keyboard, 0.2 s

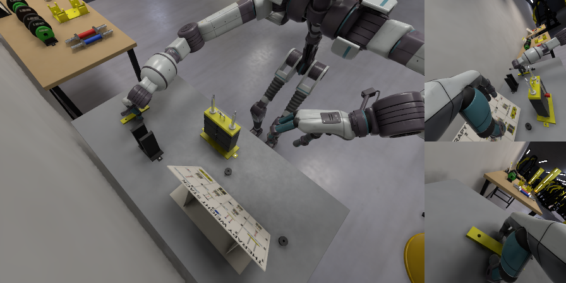R -401 882 673, -1 100 0, -70 -1 71, 24, tips 24 27 133, 25 90 135, 8 54 93. L 239 497 300, -30 95 4, 95 30 -11, 66, tips 22 -15 153, 30 -101 154, 5 -102 155. Base. Camera 881, 3 87 50, 100 -3 0

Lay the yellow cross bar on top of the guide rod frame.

R> x7 thumb 0 3 0 index 0 -4 0
